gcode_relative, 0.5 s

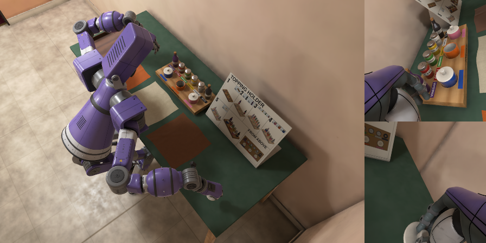R 198 -655 82, 0 -1 -100, 71 -71 0, 6, tips 15 36 125, 24 57 125, 6 56 126, -10 42 57. L 453 239 149, 0 0 -100, -61 80 -1, 52, tips 15 -13 124, 24 -80 125, 6 -80 126, -10 -40 66. Base. Camera -140 -892 1367, 31 42 -85, 80 -60 -1

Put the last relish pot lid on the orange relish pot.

T1 G91 G1 X38.7 Y59.4 Z8.6 A0.0 B0.3 C10.3 S0.0
T2 G91 G1 X0.0 Y0.0 Z0.0 A0.0 B0.0 C0.0 S52.3
